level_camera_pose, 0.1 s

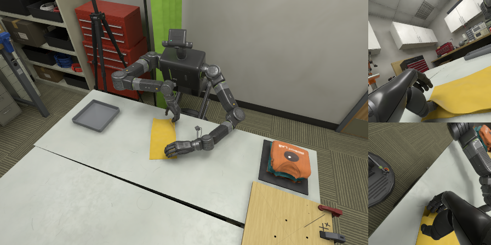R -66 992 981, -41 91 0, 86 38 -34, 38, tips 15 19 125, 21 72 125, 4 72 126, -13 73 122, -27 75 109. L -60 992 702, -71 71 0, 68 67 30, 32, tips 15 -22 124, 21 -70 125, 4 -69 125, -12 -70 122, -28 -72 109. Base. Camera 1026, 2 73 68, 100 -2 0
R483748495459591500586538466038t500500500i500500500m500500500r500500500l500500500 L485748426429571500568567530032t500500500i500500500m500500500r500500500l500500500 B500500500

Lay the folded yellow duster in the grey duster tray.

R483748495459591500586538466036t500502500i500501500 L484747425429571500568567530033i500500501m500498500r500499500l500499500
